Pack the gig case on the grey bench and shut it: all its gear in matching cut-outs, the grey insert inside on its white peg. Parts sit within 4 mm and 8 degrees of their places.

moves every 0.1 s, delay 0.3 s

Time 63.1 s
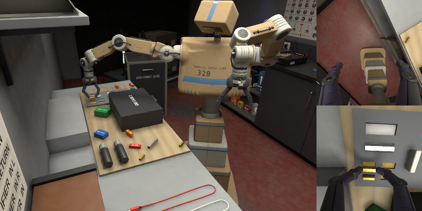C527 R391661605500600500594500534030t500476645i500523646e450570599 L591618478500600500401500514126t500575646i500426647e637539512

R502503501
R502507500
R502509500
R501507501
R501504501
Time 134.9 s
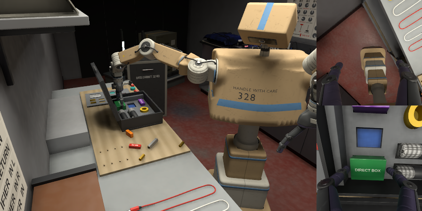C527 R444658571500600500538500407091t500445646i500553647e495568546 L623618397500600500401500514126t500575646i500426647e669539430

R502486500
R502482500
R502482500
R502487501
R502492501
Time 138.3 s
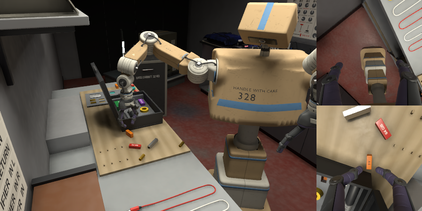C527 R467655499500600500425500434030t500476646i500523647e493561539 L623618397500600500401500514126t500575646i500426647e669539430

R501509501
R501502501
hold
hold
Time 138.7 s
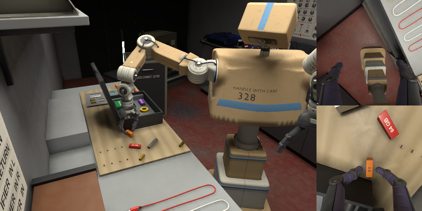C527 R467664499500600500425500434030t500476646i500523647e492564538 L623618397500600500401500514126t500575646i500426647e669539430

Rt500512500i500488500
Rt500505499i500493498
Rt500504499i500495499
Rt500502499i500497499
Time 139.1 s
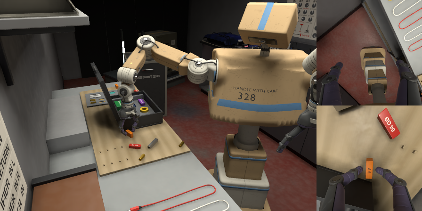C527 R467665499500600499425500434027t500478647i500522647e491564538 L623618397500600500401500514126t500575646i500426647e669539430

Rt500509498i500490497
Rt500514495i500482493
Rt500501500i500498500
Rt500505498i500490497
Rt500510495i500482492
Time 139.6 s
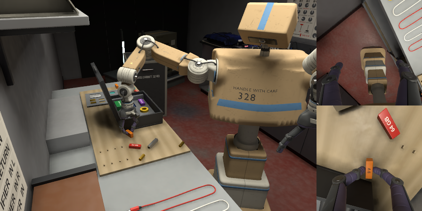C527 R467665499500600499425500434014t500484646i500515646e491564538 L623618397500600500401500514126t500575646i500426647e669539430

Rt500513494i500479490
Rt500515494i500479490e499497496
Rt500514494e499487490
Re499480483
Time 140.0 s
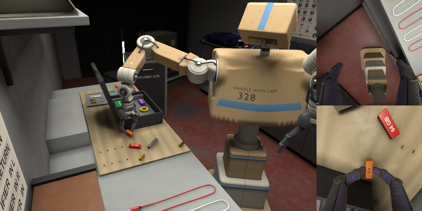C527 R467665499500600499425500434012t500485645i500514646e491564538 L623618397500600500401500514126t500575646i500426647e669539430

Re499477480
Re499479478
Re500479477
Re500482475
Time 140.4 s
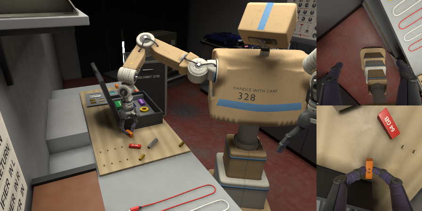C527 R467665499500600500425500434011t500486645i500513646e491559535 L623618397500600500401500514126t500575646i500426647e669539430

Re500484474
Re500486473
Re500487471
Re500490470
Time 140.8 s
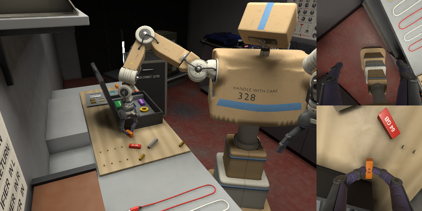C527 R467665499500600500425500434011t500486645i500513646e492548523 L623618397500600500401500514126t500575646i500426647e669539430

Re500492468
Re500495468
Re501497467
Re501500468
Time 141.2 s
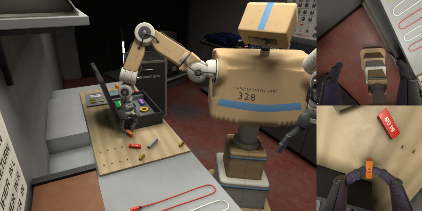C527 R467665499500600500425500434011t500486645i500513646e492543510 L623618397500600500401500514126t500575646i500426647e669539430

Re501502467
Re500505467
Re500508467
R501497501e501509470
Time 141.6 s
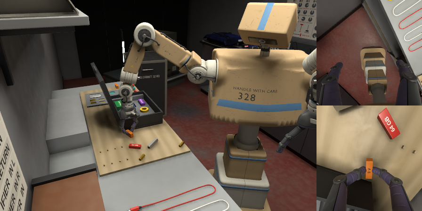C527 R467665499500600500425500434011t500486645i500513646e492542500 L623618397500600500401500514126t500575646i500426647e669539430

R501490500e505501480
R501481501
R502468504499501496500
R503457508498503491500
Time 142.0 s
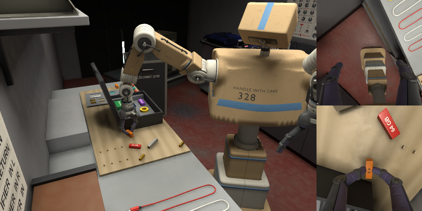C527 R467664499500600500425500434011t500486645i500513646e494544485 L623618397500600500401500514126t500575646i500426647e669539430

R505453515497506485500
R507459524497508482500
R509471536498509485500e496498529
R513485545499509492500e495501525
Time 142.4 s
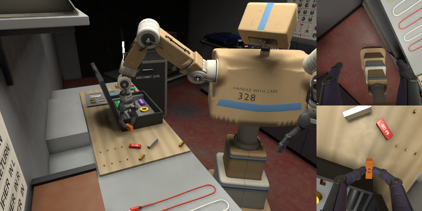C527 R468650501508600498423504436011t500486645i500513646e499536489 L623618397500600500401500514126t500575646i500426647e669539430

R519497550501510500500e497501515
R525504552503510507500e500500509
R529511548505510512500e500500506
R531518543506509514500e497503509
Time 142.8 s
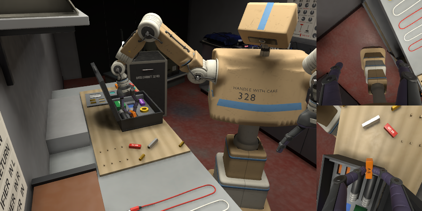C527 R472641516523597493417515446011t500486645i500513646e498534499 L623618397500600500401500514126t500575646i500426647e669539430

R526523532506507512500e492508510
R519524521505505509500e490512511
R510519511e490512508
R504513504
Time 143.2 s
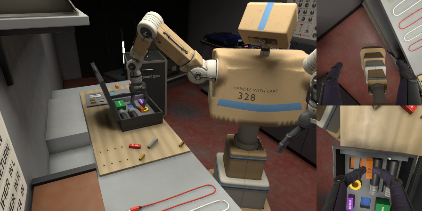C527 R484647534506600497409504459011t500486645i500513646e497536503 L624618397500600500401500514126t500575646i500426647e669539430

R501506501
R501502500
hold
hold
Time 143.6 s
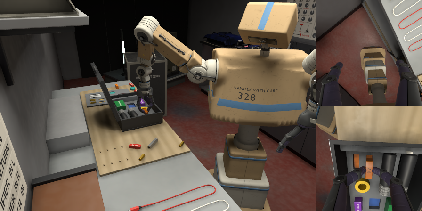C527 R487655538500600500408500462011t500486645i500513646e494539506 L623618397500600500401500514126t500575646i500426647e669539430

hold
R502503501500501501500
R503508501
R502509500
R501508500
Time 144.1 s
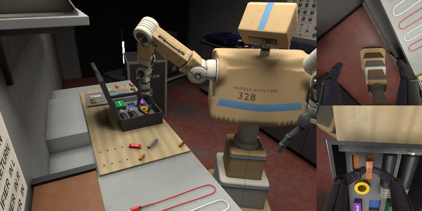C527 R487655538500600500408500462011t500486645i500513646e494540506 L623618397500600500401500514126t500575646i500426647e669539430

R501508501
R502508501
R501505501
R501502501
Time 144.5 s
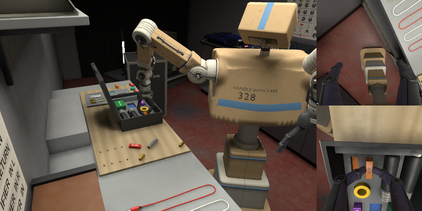C527 R487660538499600500407500462011t500486645i500513646e492543508 L623618397500600500401500514126t500575646i500426647e669539430

hold
hold
hold
R501499501t500507497i500489496
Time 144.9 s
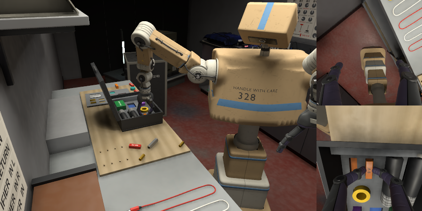C527 R487662538499600500407500462011t500486645i500513646e491545508 L623618397500600500401500514126t500575646i500426647e669539430

Rt500501500i500499500
Rt500498500i500502500
R502497500t500496500i500504500
R501492500t500496500i500504500
R501484501t500497500
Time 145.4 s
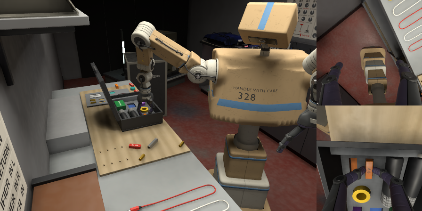C527 R487662538499600500407500462013t500485646i500514646e491545508 L623618397500600500401500514126t500575646i500426647e669539430

R502474501t500498500i500503500
R502465501t500498500i500503500
R501462501
R501467501e514486483
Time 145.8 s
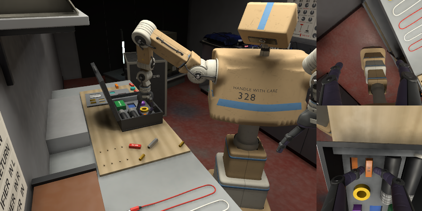C527 R487659538499600500407500462021t500481646i500518646e492542507 L623618397500600500401500514126t500575646i500426647e669539430

R501475501t500499500e507494483
R501483501e502499487
R501490502e499501493
R501495502e497504495
